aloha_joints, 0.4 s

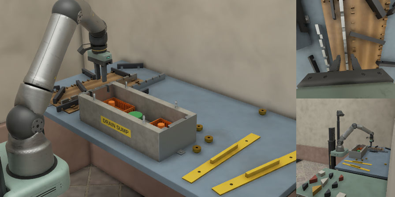R joints -13 35 21 87 -14 61 37, 549 261 67, 0 0 -100, 0 100 0, 32. Torso joints 397. Base. Camera -529 -1147 777, 63 65 -42, 71 -70 -2
[-0.221, 0.610, 0.374, 1.511, -0.248, 1.065, 0.652, 0.29, 0.397, 0.000, 0.000, 0.000]

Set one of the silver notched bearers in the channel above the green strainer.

[-0.219, 0.626, 0.372, 1.530, -0.247, 1.032, 0.652, 0.24, 0.397, 0.000, 0.000, 0.000]
